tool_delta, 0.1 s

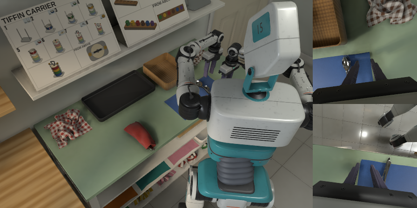R 410 1131 1180, -3 100 -3, -76 -4 -65, 42. L 326 1111 1273, -3 100 -4, 76 5 65, 44. Base. Camera 1942, 0 74 67, 100 0 0

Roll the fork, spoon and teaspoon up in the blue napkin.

R500500506 L502505515499500500500 B500500500
